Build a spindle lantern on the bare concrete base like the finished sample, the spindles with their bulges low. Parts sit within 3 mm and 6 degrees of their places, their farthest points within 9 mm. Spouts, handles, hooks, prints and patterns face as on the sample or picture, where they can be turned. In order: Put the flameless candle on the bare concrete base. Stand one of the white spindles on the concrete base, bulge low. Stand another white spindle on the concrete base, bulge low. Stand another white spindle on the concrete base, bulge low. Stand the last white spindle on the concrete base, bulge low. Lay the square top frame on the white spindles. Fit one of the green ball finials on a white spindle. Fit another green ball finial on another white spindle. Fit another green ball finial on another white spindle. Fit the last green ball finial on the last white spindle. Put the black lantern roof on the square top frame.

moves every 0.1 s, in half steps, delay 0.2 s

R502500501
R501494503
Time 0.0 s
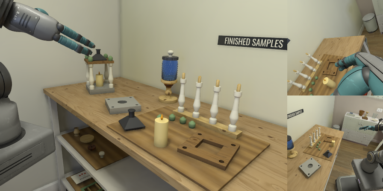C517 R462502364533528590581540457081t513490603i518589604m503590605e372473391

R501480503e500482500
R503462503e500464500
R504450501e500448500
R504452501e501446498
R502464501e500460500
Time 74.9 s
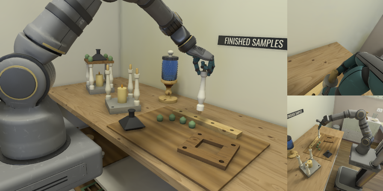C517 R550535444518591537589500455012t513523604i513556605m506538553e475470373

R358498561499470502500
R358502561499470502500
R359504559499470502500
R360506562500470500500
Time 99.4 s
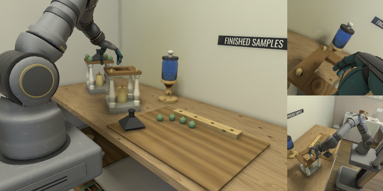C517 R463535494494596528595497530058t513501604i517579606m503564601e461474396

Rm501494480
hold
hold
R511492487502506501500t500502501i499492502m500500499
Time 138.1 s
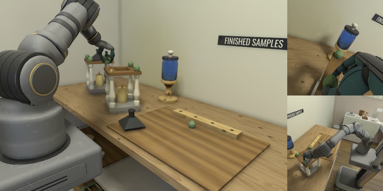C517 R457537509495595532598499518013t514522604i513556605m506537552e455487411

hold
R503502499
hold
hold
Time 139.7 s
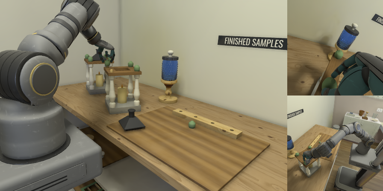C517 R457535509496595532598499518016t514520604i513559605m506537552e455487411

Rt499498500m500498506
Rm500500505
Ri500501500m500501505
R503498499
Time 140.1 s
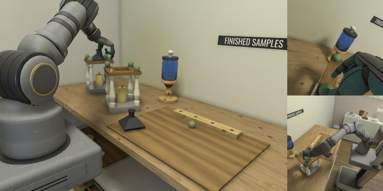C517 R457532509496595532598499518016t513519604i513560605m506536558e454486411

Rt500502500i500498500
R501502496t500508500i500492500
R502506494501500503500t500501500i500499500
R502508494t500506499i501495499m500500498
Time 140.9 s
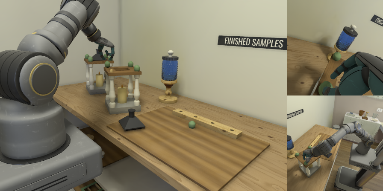C517 R457533509495594533598499518009t513524604i513554605m505537561e455486410

R503514499t500503500i500498500
R501516498i500496499
R501518498t501506498i501493498m500500498
R503518499t500501500i500499500m500500501
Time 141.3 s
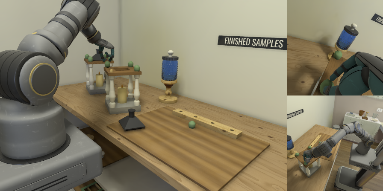C517 R457535509495594533598499518006t513526604i513551605m505537562e455486411

R502522501t500504499i501496499m500500499
R503524503t500505499i501494499m500500497
R503526503m500500497
Ri500493498m500500497
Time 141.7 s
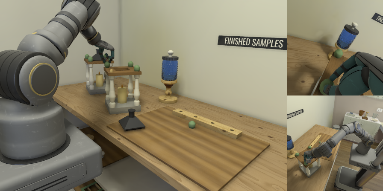C517 R457537509495594533598499518005t514527604i513552605m506537562e456487411

R504520501m500500497
R504512501
R504502501
R502496501i501494498m500500498
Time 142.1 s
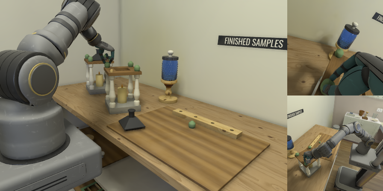C517 R457537509495594534598499518006t515526604i513551605m506537557e456487411

R502492501
R503492499
Rm500500499
Rt500506498
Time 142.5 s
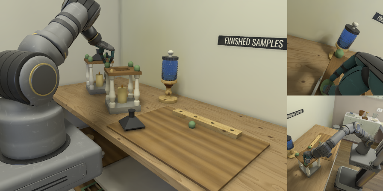C517 R457536509494594533598500518004t514527604i513549604m506537555e455487411

hold
Rt500504499
R503500499
Rt500502500i500498500
R503496499t500501500i500499500
R503488497t500499500i500501500
R506474489t500498500i500502500
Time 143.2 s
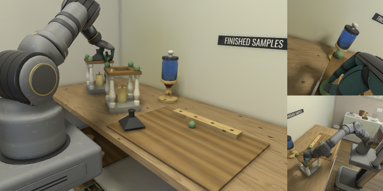C517 R457536509495594533598499518000t514530604i514547604m506537555e455487411

R515460478500504500500t500497500i500503500
R529454455500510500500t499492500i499509501m500499502
R548456432497516501500t499486501i499515501m500498503
R568470412497522501500t499485501i499517501m500500506
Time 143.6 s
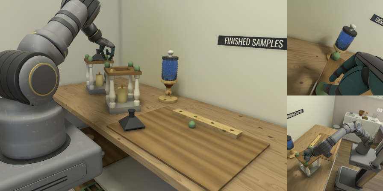C517 R459531507495594533599499516005t514527604i514550604m506537555e456484408

R583488396497528501500
R589508390497530501500m500501504
R590524388498532499500t500497500
R591538391498530499500i500501500m500500502
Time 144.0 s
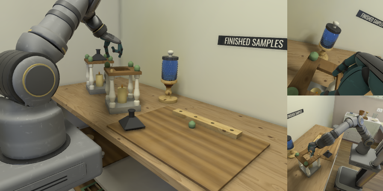C517 R470528493499595533600500503027t513513605i513566605m506537561e461475398

R592548393498530499500
R595558398497528501500
R597564405497528501500
R597570410500526500500
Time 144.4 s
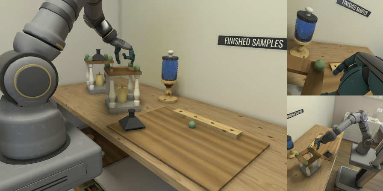C517 R485535477504595532599500488028t513511605i513567605m506537562e463469387

R599572415502526501500
R602572418503524499500
R606570420503524499500e533510480
R607570422504522500500
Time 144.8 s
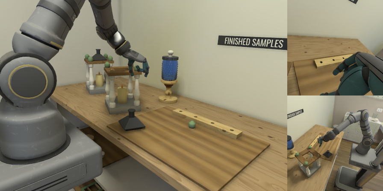C517 R500546464508595532597500474028t513511605i513567605m506537562e466468383

R609570425505520498500
R610568426507518498500
R612568428508518496500
R614566429508518496500
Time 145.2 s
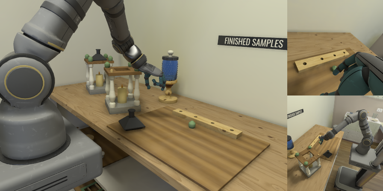C517 R517557452513594533593500464028t513511605i513567605m506537562e471470380

R613566431508516496500
R609566436508516496500
R602564442506514496500
R582552456506510496500
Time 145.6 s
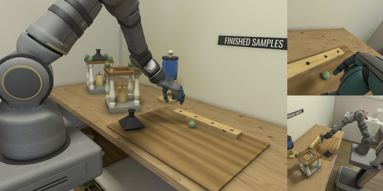C517 R534567442517592535589501455028t513511605i513567605m506537562e479475379

R559540468503508497500
R535522481
hold
R508504496
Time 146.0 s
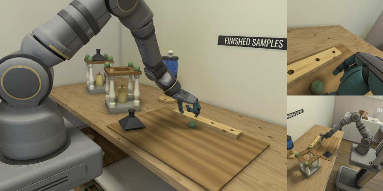C517 R545574437520591536587500451028t513511605i513567605m506537562e484480379

hold
hold
hold
R502514505
R507528511
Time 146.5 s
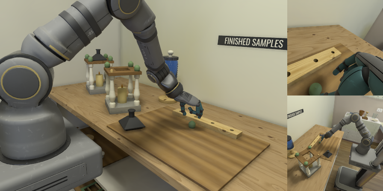C517 R546575436521591536587500450028t513511605i513567605m506537562e484481379

R512550519503500499500
R514562526e532554524
R513560524
R511546517
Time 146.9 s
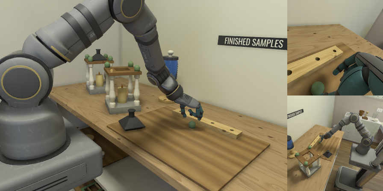C517 R547579438521591537587500450028t513511605i513567605m506537562e487485382

R505528508
R502512505
hold
hold
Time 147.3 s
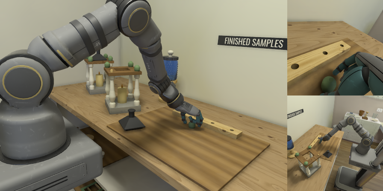C517 R549586441521590537587500450028t513511605i513567605m506537562e490491384

hold
Rt500503500i500497500
Rt500509500i500492500
Rt500512500i500488500
Rt500511500i500489500
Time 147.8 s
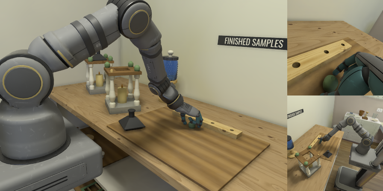C517 R549587441521590537587500450025t513514605i513565605m506537562e490491384

Rt500504499i500496499m500500499
Rt500507498i501493498m500500497
Rt501510497i502490497
R501492498m500500497
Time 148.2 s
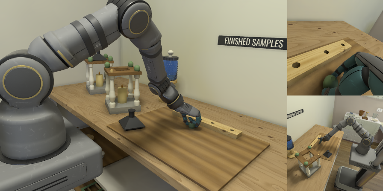C517 R549587441521590537587500450014t513521604i513557605m506537561e490491384

R501484498t501510498m500500497
R501466498i501490498
R500452500m500500497
R500448500
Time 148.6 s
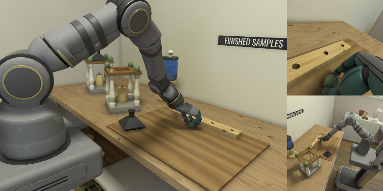C517 R549585441521590537587500450012t513522604i513557605m506537558e489489384

R500452500
R500468500m500500498
hold
hold
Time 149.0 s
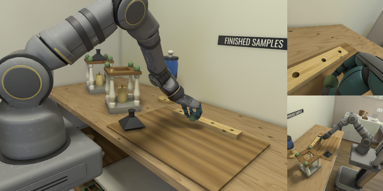C517 R549577441521590537587500450012t513522604i513556605m506537556e487485382

Rm500501498
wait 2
R490490503500496500500
R476478508500492500500
R446460519500484500500
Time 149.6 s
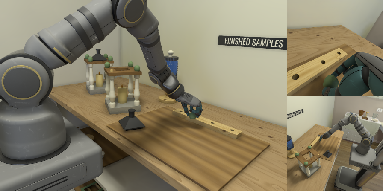C517 R549577441521590537587500450013t513522604i513556605m506538553e487485382

R417446529500478500500
R393438537500474500500
R380432541500470500500
R375432544500470500500
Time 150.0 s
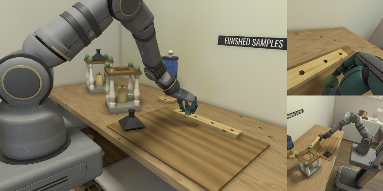C517 R540571444518590539591500458013t513522604i513556605m506538553e481478380

R373430543500468500500
R373428545500468500500
R375426546500468500500
R378424549499470502500
